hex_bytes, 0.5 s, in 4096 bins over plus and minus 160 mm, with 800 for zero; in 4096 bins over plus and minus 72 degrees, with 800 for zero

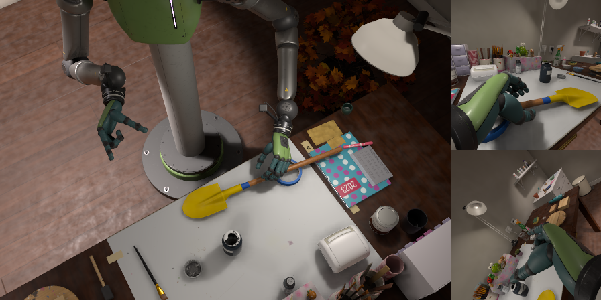R -299 1058 575, 69 11 -71, -72 4 -69, 72, tips 15 -12 123, 15 105 124, 6 44 75, -10 40 66, -21 39 60. L 84 1332 613, -56 63 -53, -33 42 85, 43, tips 15 -18 125, 21 -75 125, 4 -76 126, -12 -77 122, -28 -78 109. Camera 1387, -2 89 46, 100 3 0

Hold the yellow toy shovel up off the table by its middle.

8007FF8008008008004148008008008008008008008008008008008008008008007587DA9D78087FB7F9A7C8057B37F98078207FF80081B7FF80083E8007FF83D7FE
